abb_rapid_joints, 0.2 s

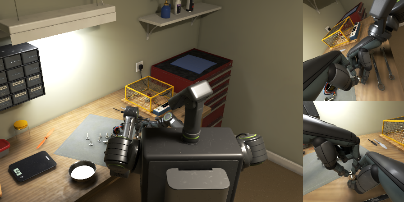R joints 58 -8 31 54 -56 -12, 757 173 880, -35 60 -72, 87 50 0, 9, tips 18 37 148, 19 76 149, 8 53 75, -12 51 67, -26 50 61. L joints 37 5 89 9 -87 1, 756 178 915, 0 0 -100, -98 20 0, 0, tips 18 -43 148, 19 -69 149, 8 -52 78, -12 -50 70, -26 -49 63. Torso joints 778. Camera -845 220 2075, 86 -7 -50, -5 -100 4
T_ROB_R: MoveAbsJ [58.5,-8.1,30.6,53.7,-56.0,-12.0], vmax, fine, tool0;
T_ROB_R: g_MoveTo 9.4;
T_ROB_R: Set_thumb [18.5,37.2,148.1];
T_ROB_R: Set_index [18.5,75.5,148.9];
T_ROB_R: Set_middle [7.8,53.3,74.7];
T_ROB_R: Set_ring [-12.0,50.8,66.9];
T_ROB_R: Set_little [-26.2,50.0,60.9];
T_ROB_L: MoveAbsJ [37.2,5.5,89.3,9.0,-87.4,0.8], vmax, fine, tool0;
T_ROB_L: g_MoveTo 0.0;
T_ROB_L: Set_thumb [17.6,-43.3,147.8];
T_ROB_L: Set_index [19.1,-69.2,149.1];
T_ROB_L: Set_middle [7.7,-52.3,78.1];
T_ROB_L: Set_ring [-12.2,-49.8,69.6];
T_ROB_L: Set_little [-26.0,-48.6,63.0];
Set_torso [778.5];

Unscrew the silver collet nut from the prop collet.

T_ROB_R: MoveAbsJ [58.6,-8.1,30.0,53.9,-55.8,-12.3], vmax, fine, tool0;
T_ROB_R: g_MoveTo 0.0;
T_ROB_R: Set_thumb [18.8,49.8,144.9];
T_ROB_R: Set_index [19.7,62.9,145.1];
T_ROB_R: Set_middle [7.7,53.4,75.4];
T_ROB_R: Set_ring [-12.0,50.4,66.9];
T_ROB_R: Set_little [-25.3,49.1,61.5];
T_ROB_L: MoveAbsJ [37.1,5.7,88.8,9.8,-86.7,-0.1], vmax, fine, tool0;
T_ROB_L: g_MoveTo 0.3;
T_ROB_L: Set_thumb [17.8,-43.1,147.3];
T_ROB_L: Set_index [19.1,-70.2,149.1];
T_ROB_L: Set_middle [7.6,-52.3,77.7];
T_ROB_L: Set_ring [-12.4,-50.2,69.7];
T_ROB_L: Set_little [-25.2,-48.7,63.5];
